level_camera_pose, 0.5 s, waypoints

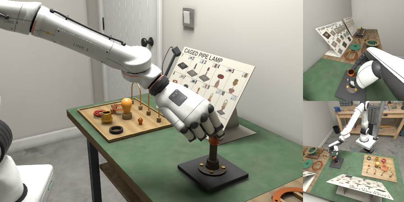R 170 413 859, 52 80 30, 50 0 -87, 13, tips 22 42 176, 22 88 178, 9 64 89, -14 61 80, -31 60 72. Camera 554, 0 35 94, 100 1 0
R542603465552580530550500413013t500500500i500500500m500500500r500500500l500500500

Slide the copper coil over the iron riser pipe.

R542606465552580530550500413000t501514497i502486496l501500500
